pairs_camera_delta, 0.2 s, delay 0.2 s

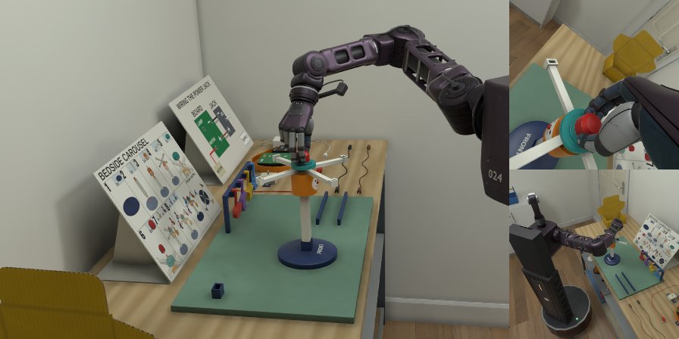R 107 -32 1459, 7 94 34, -44 34 -83, 22, tips 13 21 104, 20 55 105, 5 56 106, -8 34 53, -18 33 47. Base. Camera 730, -7 -94 -34

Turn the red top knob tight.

position x=+1 y=+0 z=+1 rotation rx=+2.9 ry=+39.3 rz=+14.0 grip=-15 thumb thumb_x=+1 thumb_y=+15 thumb_z=-4 index index_x=-1 index_y=-7 index_z=-2 middle middle_x=+0 middle_y=-9 middle_z=-4 ring ring_x=+0 ring_y=+0 ring_z=-3 little little_x=+1 little_y=+0 little_z=-2 | base forward=+0 left=+0 turn_left=+0.0
